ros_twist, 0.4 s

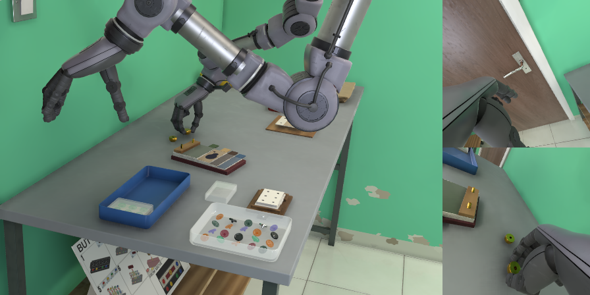R 372 -514 23, 0 1 -100, 89 45 0, 17, tips 15 31 124, 22 63 125, 5 63 125, -12 43 56, -28 40 51. L 506 290 318, 0 0 -100, -100 0 0, 96, tips 15 12 123, 26 -105 124, 5 -106 125, -16 -106 122, -40 -102 103. Base. Camera 297 1235 626, -2 -94 -35, -100 0 6

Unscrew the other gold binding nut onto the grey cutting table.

right_twist: {linear: {x: 0.001, y: -0.001, z: -0.014}, angular: {x: 0.00, y: 0.00, z: 0.00}}
right_gripper: {position: 0.002}
right_thumb: {thumb_x: 0.000, thumb_y: 0.000, thumb_z: 0.000}
right_index: {index_x: 0.000, index_y: 0.000, index_z: 0.000}
right_middle: {middle_x: 0.000, middle_y: 0.000, middle_z: 0.000}
right_ring: {ring_x: 0.000, ring_y: 0.000, ring_z: 0.000}
right_little: {little_x: 0.000, little_y: 0.000, little_z: 0.000}
left_twist: {linear: {x: 0.000, y: 0.000, z: 0.000}, angular: {x: 0.00, y: 0.00, z: 0.00}}
left_gripper: {position: 0.096}
left_thumb: {thumb_x: 0.000, thumb_y: 0.000, thumb_z: 0.000}
left_index: {index_x: 0.000, index_y: 0.000, index_z: 0.000}
left_middle: {middle_x: 0.000, middle_y: 0.000, middle_z: 0.000}
left_ring: {ring_x: 0.000, ring_y: 0.000, ring_z: 0.000}
left_little: {little_x: 0.000, little_y: 0.000, little_z: 0.000}
cmd_vel: {linear: {x: 0.000, y: 0.000}, angular: {z: 0.000}}
